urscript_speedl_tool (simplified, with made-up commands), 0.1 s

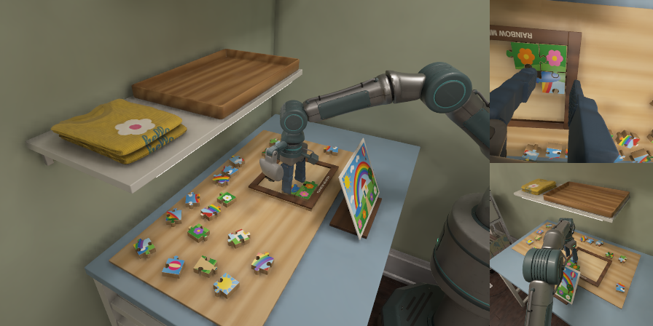R 130 633 840, 0 100 0, -69 0 -73, 57. Base. Camera 694, -1 54 84, 100 1 0

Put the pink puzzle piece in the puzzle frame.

speedl(in_tool([0.020, 0.023, 0.028, 0.00, 0.00, -0.94]), a=5)
rq_move(93)
set_base([0.000, 0.000, 0.00])
